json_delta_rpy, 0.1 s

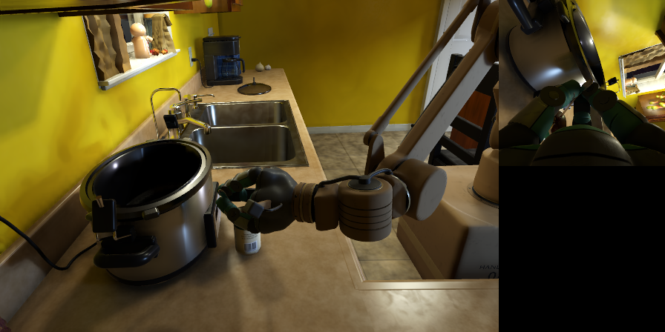R 330 -706 168, -38 -92 -12, -77 25 59, 1, tips 0 -13 120, 8 5 119, -9 5 119. Camera 794 -643 446, -90 -5 -43, -3 100 -5

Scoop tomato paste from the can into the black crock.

{"arm": {"position": {"x": 6.0, "y": -2.3, "z": 0.4}, "rotation": {"roll": 0.9, "pitch": 2.8, "yaw": 0.0}, "grip": 0.00}}
